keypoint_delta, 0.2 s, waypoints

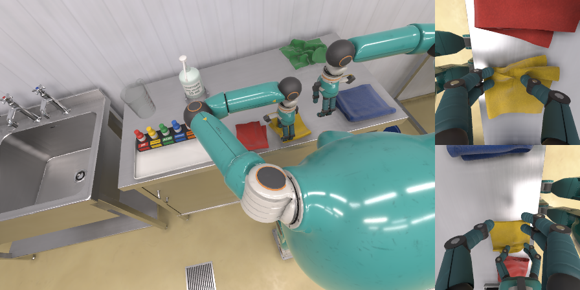R 271 667 530, -1 100 3, 17 3 -98, 45, tips 0 -32 146, 12 31 146, -12 31 147. L 138 743 484, 0 100 -1, -19 1 98, 45, tips 0 31 145, 12 -31 146, -12 -30 146. Base. Camera 1665, -15 85 51, 98 18 0

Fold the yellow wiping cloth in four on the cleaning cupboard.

R502499500496500505498501496t500500500i500500500m500501500 L500504499499500506501500498t500501500i500500500m500500500 B500500500
